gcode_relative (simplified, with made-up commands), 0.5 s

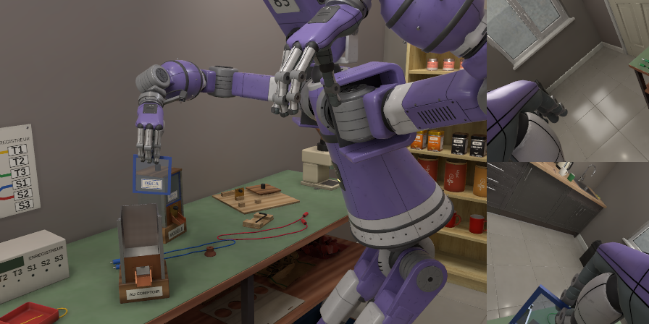R 498 -38 343, 7 13 -99, -2 99 13, 0, tips 15 39 124, 21 52 126, 4 51 124, -12 50 121. L 224 459 529, 0 0 -100, -82 -57 0, 96, tips 15 12 123, 21 -106 124, 4 -106 125, -13 -107 122. Base. Camera 379 1155 611, -8 -97 -23, -100 9 -2

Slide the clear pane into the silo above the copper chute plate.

T1 G91 G1 X21.0 Y62.3 Z-18.6 A-0.6 B-0.6 C12.2 S0.0
